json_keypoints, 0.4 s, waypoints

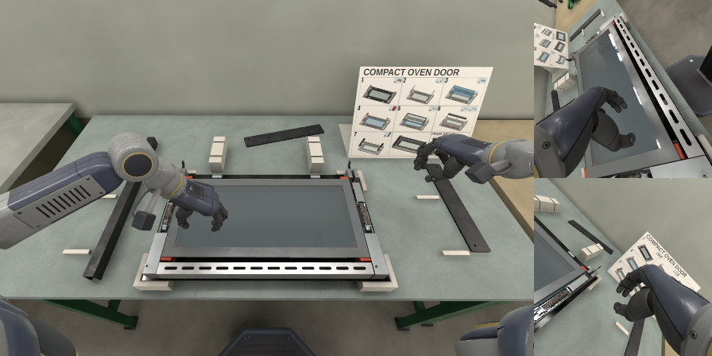R 466 -372 1031, 17 4 -99, 95 25 17, 17, tips 15 31 125, 24 63 125, 6 63 126, -10 40 66, -21 39 59. L 378 159 938, -4 23 -97, -13 96 23, 51, tips 15 -14 124, 23 -79 126, 6 -79 126, -10 -40 66, -22 -39 59. Base. Head 0 51. Camera 109 -1 1454, 62 0 -78, 0 -100 0
{"right": {"points": [446.4, -377.1, 1149.5, 448.6, -376.3, 1028.0, 484.1, -367.1, 1034.5], "thumb": [14.8, 30.8, 124.7], "index": [23.7, 63.0, 125.3], "middle": [6.4, 63.2, 125.8], "ring": [-10.0, 40.0, 66.0], "little": [-21.1, 39.3, 59.2]}, "left": {"points": [381.9, 131.4, 1054.8, 373.1, 192.9, 946.2, 382.2, 124.8, 929.9], "thumb": [14.6, -13.5, 123.9], "index": [23.5, -79.1, 125.6], "middle": [6.0, -79.3, 125.5], "ring": [-9.5, -40.4, 65.9], "little": [-21.7, -39.4, 59.1]}, "base": [0.0, 0.0, 0.000], "head": [-0.001, 0.895]}

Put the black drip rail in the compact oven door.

{"right": {"points": [446.2, -376.7, 1149.5, 448.3, -376.2, 1028.1, 484.0, -366.8, 1034.6], "thumb": [14.7, 31.1, 124.7], "index": [23.6, 62.9, 125.3], "middle": [6.2, 64.0, 125.5], "ring": [-10.1, 40.0, 65.7], "little": [-21.4, 39.3, 58.6]}, "left": {"points": [421.2, 181.8, 1051.7, 383.6, 232.0, 943.5, 424.1, 176.6, 926.8], "thumb": [14.7, -13.6, 124.0], "index": [23.4, -79.2, 125.6], "middle": [6.0, -79.4, 125.6], "ring": [-9.5, -40.4, 65.7], "little": [-21.5, -39.4, 58.9]}, "base": [0.1, 0.0, 0.000]}
